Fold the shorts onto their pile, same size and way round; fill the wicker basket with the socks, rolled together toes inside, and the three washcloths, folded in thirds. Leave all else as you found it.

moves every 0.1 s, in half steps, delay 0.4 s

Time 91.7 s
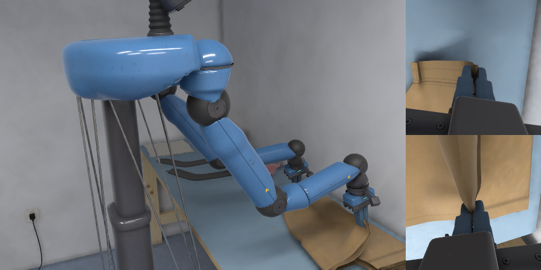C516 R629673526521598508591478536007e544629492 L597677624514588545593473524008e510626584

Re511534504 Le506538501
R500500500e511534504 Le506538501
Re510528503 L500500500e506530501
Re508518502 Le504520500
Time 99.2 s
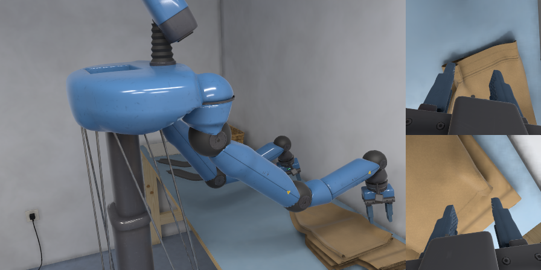C516 R648675533519598504596482480050e564631502 L593679626527593524596475488051e504649589

R484504507505536499500 L444496488506524506500
R484502507504536498500 L445496486506524506500
R486500508504536498500 L445496486507526504500
R486502508505536499500 L444496488505526503500
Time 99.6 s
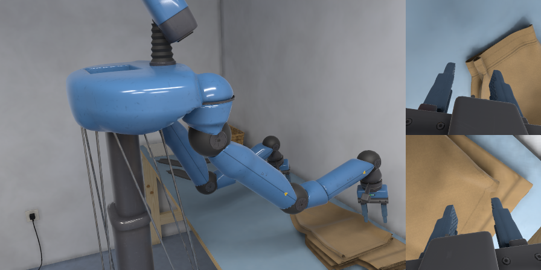C516 R645675535519598502587484454050e562633502 L581678624529593522593479468051e494654587

R487502506505534499497 L447498487505524503500
R485502505504534498500 L449496488508524502500
R484504507504534498500 L449496488508524502500
R486504508504534498500 L449496488506522501500
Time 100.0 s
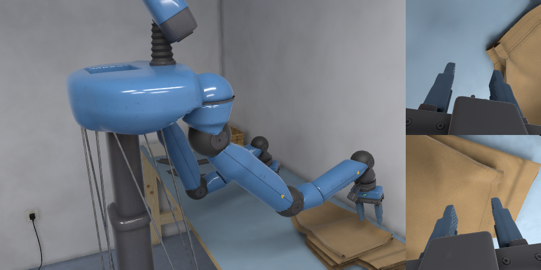C516 R642676537521598500571485431050e559636503 L569677621530593521585485450051e484658584

R487502506504532498500 L450496487506522501500
R487502506504532498500 L452496488506522501500
R488502505502530497500 L453498489506522501500
R488502505502528497500 L457498491506520501500
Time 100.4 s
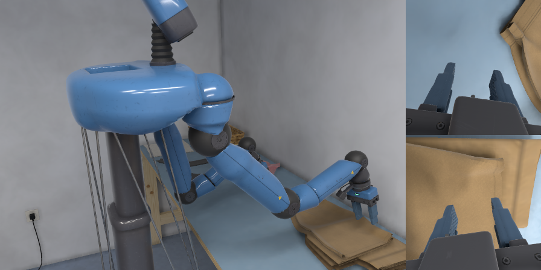C516 R639677538523597498550487414050e556638504 L557677618532592520574489434051e473661581

R488502505502528497500 L459496490506518501500
R488502505502526497500 L461496491504518500500
R490500506502524497500 L463498492504516500500
R491500504502524497500 L466498491504516500500
